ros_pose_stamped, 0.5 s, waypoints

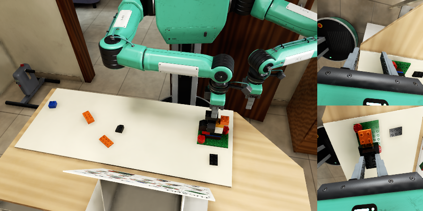R 574 71 177, 0 0 -100, 99 -16 -1, 25. L 459 237 110, 1 0 -100, 98 -18 1, 52. Base. Camera 1188 -89 877, -68 -5 -73, -3 100 -5
right_pose: {position: {x: 0.5745, y: 0.0713, z: 0.1769}, orientation: {x: -0.761, y: -0.648, z: 0.000, w: 0.003}}
right_gripper: {position: 0.0246}
left_pose: {position: {x: 0.4588, y: 0.2375, z: 0.1104}, orientation: {x: 0.767, y: 0.642, z: 0.002, w: 0.004}}
left_gripper: {position: 0.0516}
base: {forward: 0.0000, left: 0.0000, turn_left: 0.000}

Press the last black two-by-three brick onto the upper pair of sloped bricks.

right_pose: {position: {x: 0.5719, y: 0.0789, z: 0.1616}, orientation: {x: -0.766, y: -0.643, z: 0.000, w: 0.003}}
right_gripper: {position: 0.0000}
left_pose: {position: {x: 0.4591, y: 0.2368, z: 0.1104}, orientation: {x: 0.767, y: 0.642, z: 0.002, w: 0.003}}
base: {forward: 0.0000, left: 0.0001, turn_left: 0.000}
